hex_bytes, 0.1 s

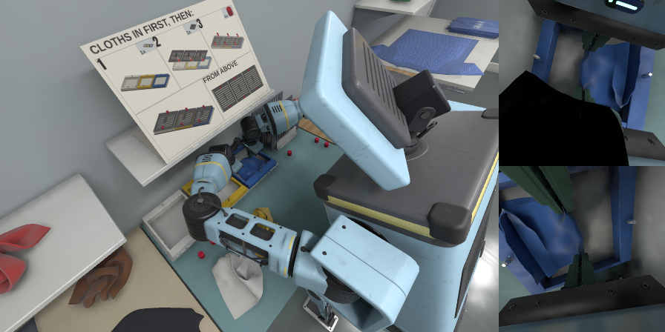R -65 770 729, -8 97 23, -70 -22 68, 4. L -127 772 660, 17 88 44, 70 21 -68, 3. Base. Camera 821, -7 76 65, 100 9 0

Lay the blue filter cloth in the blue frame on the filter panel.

80284182081E7F87FAFBD7ED7CC81E7DB8077F3FFF800800800
